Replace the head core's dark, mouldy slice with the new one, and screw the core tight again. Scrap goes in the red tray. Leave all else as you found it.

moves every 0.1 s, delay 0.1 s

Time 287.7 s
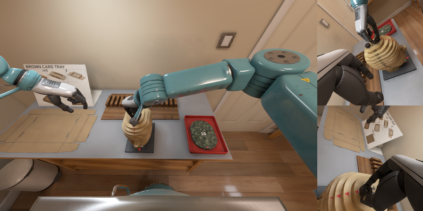C549 R470594313499600499424500565009t511530624i516564625m507544567e561535302 L416581314500600500406500467021t515478624i515428626m506456574e362541245 E500549

R501499501500508500500t510533486i505468485m500500497
R501499501500507500500t510531487i505470486m500500497
R501499501500506499500t510530488i505471487m500501498
R501500500500505499500t509529489i504472488
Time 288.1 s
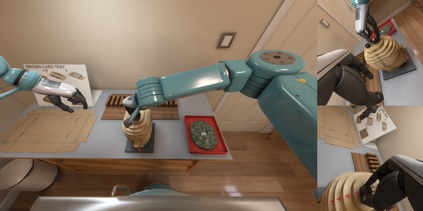C549 R470594313499600499432500573009t512530624i516564625m507544564e560535302 L416581314500600500406500467021t515478624i515428626m506456574e362541245 E500549

R501500500500504500500
R501500500500503500500t508528489i505474489
R500500500500502500500t508529488i504473488
Rt508531487i505471487
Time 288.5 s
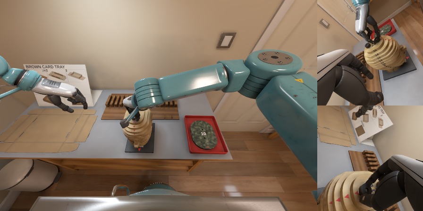C549 R470594313499600499435500576010t514530624i515564625m507545563e559535302 L416581314500600500406500467021t515478624i515428626m506456574e362541245 E500549

R501499500500501500500
Rt508532486i506470486
R500499500500502500500
hold
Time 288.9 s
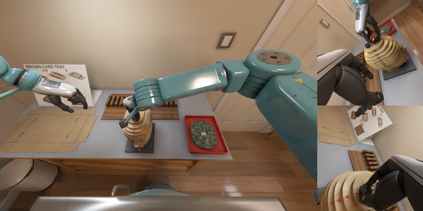C549 R470594313499600499437500577010t514530624i515564625m507545563e559535302 L416581314500600500406500467021t515478624i515428626m506456574e362541245 E500549

hold
Rt508533486
Ri506469486
hold
Ri506470486
hold
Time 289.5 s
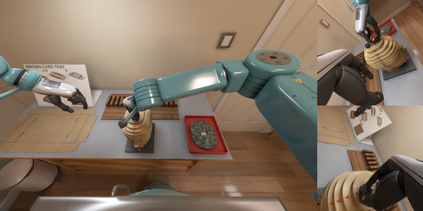C549 R470594313499600499437500578010t514530624i515564625m507545563e558535302 L416581314500600500406500467021t515478624i515428626m506456574e362541245 E500549

hold
Rt508532487i506471487
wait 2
R501499500500504500500
R501499500501507500500
R500499500501508500500
R500499500500508500500
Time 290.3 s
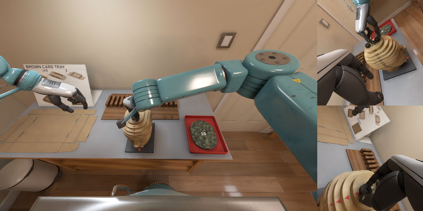C549 R470594313499600500442500581010t514530624i515564625m507545563e557535302 L416581314500600500406500467021t515478624i515428626m506456574e362541245 E500549

R501499500500507500500
R501499500500507500500
R500499500500505500500
R500499500500503500500
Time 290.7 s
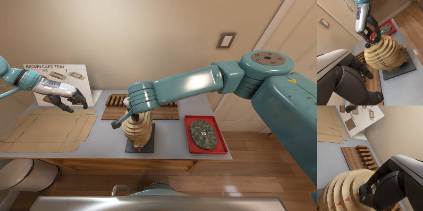C549 R470594313499600500450500587010t513530624i515564625m507545563e555536302 L416581314500600500406500467021t515478624i515428626m506456574e362541245 E500549

R501499500500502500500
R501499500500502500500
Re497494499
R501499500500502500500
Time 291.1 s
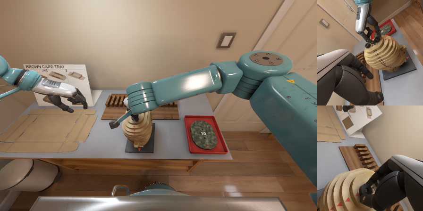C549 R470594313499600500452500588010t512530624i515564625m507545563e555535302 L416581314500600500406500467021t515478624i515428626m506456574e362540245 E500549

Rt510531487i505472488
R501499500500502500500
hold
R499499499500501500500t510533486i503469486
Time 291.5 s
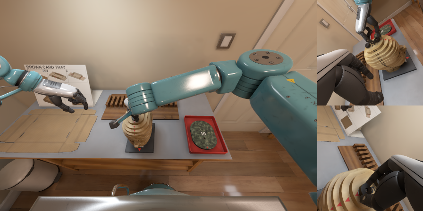C549 R470595313499600500454500589010t513530624i518564625m507545563e554535302 L416581315500600500406500467021t515478624i515428626m506456574e362541245 E500549

R499499499500501500500t510535484i503467484
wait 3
Rt511534484i504468485
hold
R499499499
Rt512533485i505469486
hold
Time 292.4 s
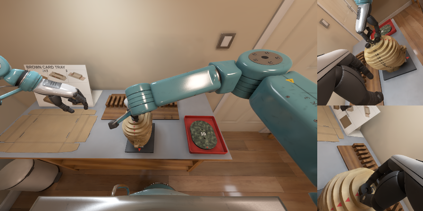C549 R470595313499600500454500589009t513530624i515564625m507545563e554535302 L416581315500600500406500467021t515478624i515428626m506456574e362541245 E500549

hold
R500499500500502500500t512532487i505472488
R500499500500503500500
R500499500500504500500t512530487i505473488
R499499499500504500500t512531487i503471487
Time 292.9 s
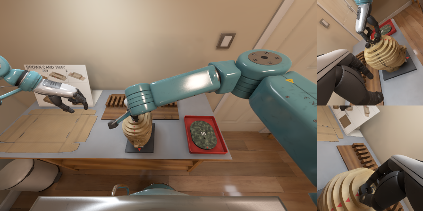C549 R470595313499600500456500590009t514530624i518564625m507545563e553535302 L416581315500600500406500467021t515478624i515428626m506456574e362541245 E500549

R499499499500503499500t512532486
R500499500500503500500
R500499500500503500500t512531487i505472488
R500499500500503500500
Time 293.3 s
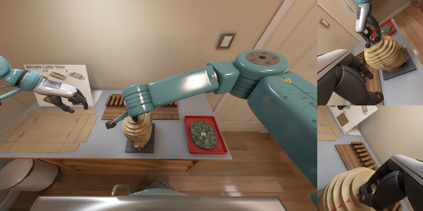C549 R470595313499600500459500591010t514530624i515564625m507545563e552535302 L416581315500600500406500467021t515478624i515428626m506456574e362541245 E500549

hold
R499499499500502500500t512531486i504471487
R499499499500502500500t512532485i504470486
R499499499500502500500
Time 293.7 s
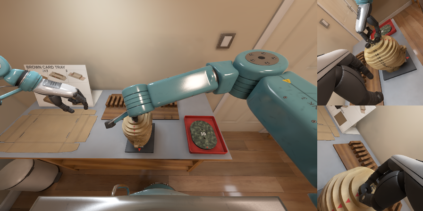C549 R470595313499600500461500592010t514530624i515564625m507545563e552535302 L416581314500600500406500467021t515478624i515428626m506456574e362541245 E500549

R500499500500502500500t512532486i505472488
R500499500500502500500
R500499500500502500500
R499499499500502500500i503470486
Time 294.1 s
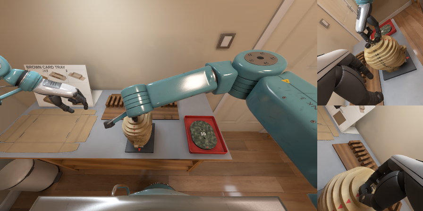C549 R470595313499600500462500593010t515530624i518564625m507545563e552535302 L416581315500600500406500467021t515478624i515428626m506456574e362541245 E500549

R499499499t511534484i503468484
hold
Rt512535484i505469486
hold
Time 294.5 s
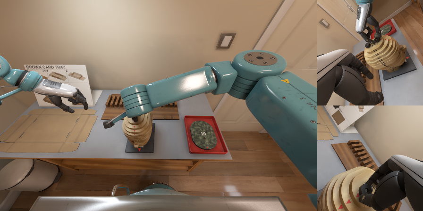C549 R470595313499600500463500593010t514530624i516564625m507545563e552535302 L416581315500600500406500467021t515478624i515428626m506456574e362541245 E500549

Rt513533485i505470487
hold
Rt513532486i505471488
hold
R500499500500502500500
R500499500t513531487i505473489
Rt513530487i505474489
R500499500500502500500t513529488
Ri505474490
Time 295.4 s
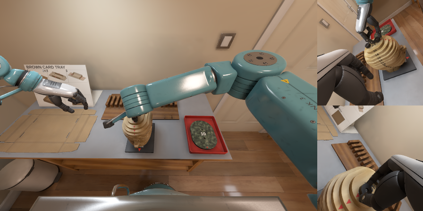C549 R470595313499600500463500593010t515530624i515564625m507545563e551535302 L416581315500600500406500467021t515478624i515428626m506456574e362541245 E500549

R500499500500502500500t512530487i504473489
Rt511533485i501469485
Rt510539480i501462478
Rt512540479i506463480
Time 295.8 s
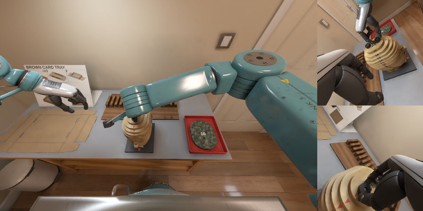C549 R470595313499600500465500594010t515530624i517564625m507545563e551535302 L416581314500600500406500467021t515478624i515428626m506456574e362541245 E500549

R500499499500502500500t513538481i506466483
Rt513536482i506468485
Rt513535484i506470486
R500500500500500500500t513534485i505470487
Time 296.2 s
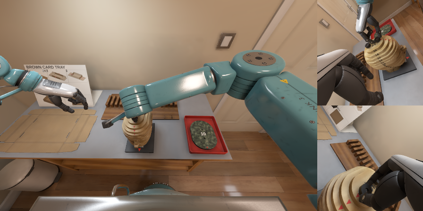C549 R470595313500600500465500594010t515530624i516564625m507545563e551535302 L416581314500600500406500467021t515478624i515428626m506456574e362541245 E500549

hold
hold
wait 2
Rt513532485
R499500500500502500500t513532486i504471487
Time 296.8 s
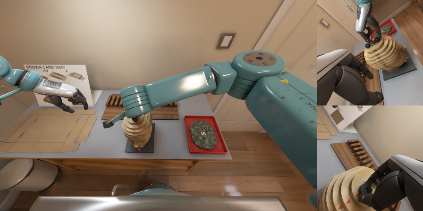C549 R470595313499600500464500593010t515530624i517564625m507545563e551536302 L416581315500600500406500467021t515478624i515428626m506456574e362541245 E500549

Rt513531486
R500500500500502500500i504472488
Ri505473489
R500500500500500500500
hold
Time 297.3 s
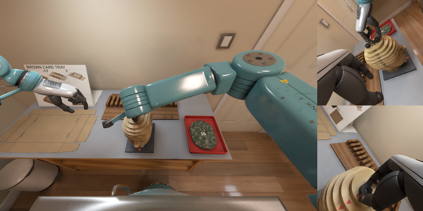C549 R470595313499600500465500594010t515530624i516564625m507545563e551536302 L416581315500600500406500467021t515478624i515428626m506456574e362541245 E500549

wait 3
Rt509521493i502481494
Rt502505499i500495499
Rt500499500i500501500
Rt501499500i500501500
Rt502499500i500502500
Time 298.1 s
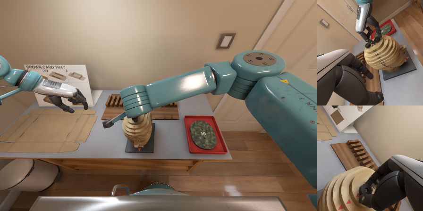C549 R470595313499600500464500593012t514528624i516565626m507545563e551536302 L416581315500600500406500467021t515478624i515428626m506456574e362541245 E500549

Rt501498500i500502500
Rt501493500i500507500m500499503
Rt501489500i500510500m500499506
Rt500492500i499506500m500500506
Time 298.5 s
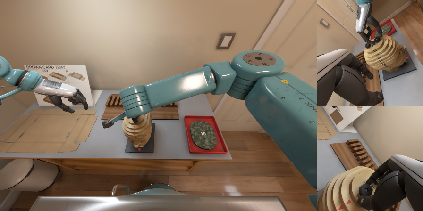C549 R470595313499600500465500594022t516521624i516573626m507544566e551536302 L416581315500600500406500467021t515478624i515428626m506456574e362541245 E500549

Rm500500506
Rt499500500m500500505
Rm500499504
hold
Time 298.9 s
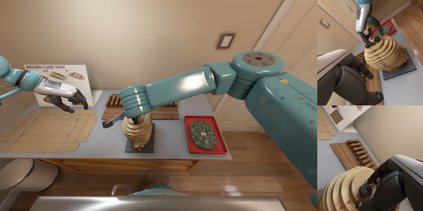C549 R470595313499600500465500594027t515518624i515575626m507543573e551536302 L416581315500600500406500467021t515478624i515428626m506456574e362541245 E500549

hold
R500496500
R500485500
R503474500500499500500
R512470500500497500500
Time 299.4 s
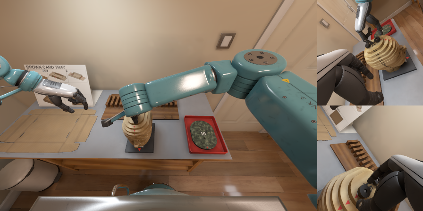C549 R470592313499600500465500594026t515518624i515575626m507543574e551534302 L416581315500600500406500467021t515478624i515428626m506456574e362541245 E500549

R523472500500494500500
R536482501500491500500e545489497
R544491501500488500500e554492493
R548495502500488499500e558498489
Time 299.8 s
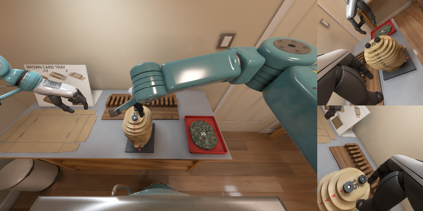C549 R481581313499600500456499590026t515518624i515575626m507543574e569528300 L416581315500600500406500467021t515478624i515428626m506456574e362541245 E500549

R548495501499488499500e558500484
R547495501499488499500
R547495501500488500500
R546496501500488500500
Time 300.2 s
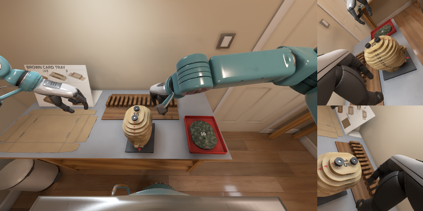C549 R499579314500600500442500581026t515518624i515575626m507543574e587528295 L416582315500600500406500467021t515478624i515428626m506456574e362541245 E500549

R543496501499489499500
R538496501499490499500
R531496501500492500500
R525497501500494500500
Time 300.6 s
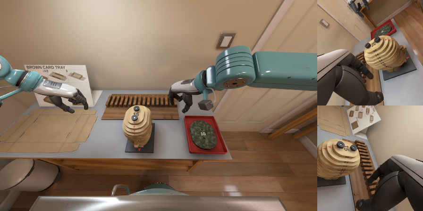C549 R519577314500600500428500570026t515518624i515575626m507543574e609531280 L416582315500600500406500467021t515478624i515428626m506456574e362541245 E500549

R518498501500495499500
R509499501
hold
R500500500
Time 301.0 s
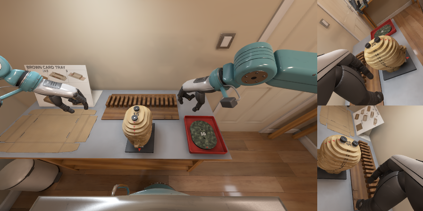C549 R525576314500600500424500566026t515518624i515575626m507543574e613531276 L416582315500600500406500467021t515478624i515428626m506456574e362541246 E500549

hold
hold
hold
hold
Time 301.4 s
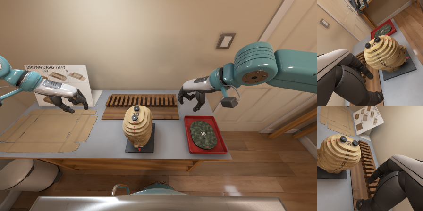C549 R525576314500600500425500566026t515518624i515575626m507543574e613531276 L416582315500600500406500467021t515478624i515428626m506456574e362541246 E500549

hold
hold
hold
hold
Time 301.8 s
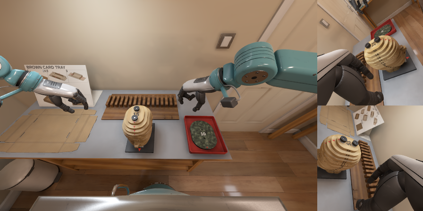C549 R525576314500600500425500566026t515518624i515575626m507543574e613531276 L416582315500600500406500467021t515478624i515428626m506456574e362541246 E500549

done
